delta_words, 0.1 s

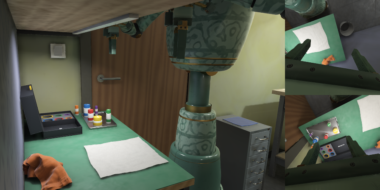R -155 7 1158, 0 100 0, 30 -1 -96, 70. L 105 5 651, -1 100 0, -5 0 -100, 110. Base. Camera 404, 1 19 98, 100 -3 0

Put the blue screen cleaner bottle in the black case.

R down 7 L down 7 B500500500
